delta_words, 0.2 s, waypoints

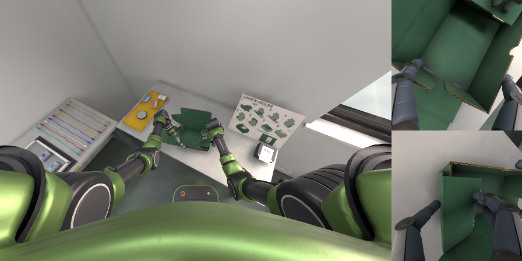R 81 889 381, -37 93 1, -93 -37 2, 60, tips 0 -39 146, 12 38 147, -12 38 146. L -100 901 421, 49 87 5, 22 -7 -97, 126, tips 0 90 136, 12 -71 147, -12 -84 141. Base. Head 0 62. Camera 964, 0 88 47, 100 0 0

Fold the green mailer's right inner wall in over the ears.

R right 2 up 4 away 8 tipaway 1 cw 8 tipleft 8 close 1t500500500i500499500m500500500 L right 2 down 4 near 2 tipnear 1 close 1t500499501i500498499m500512506 B500500500
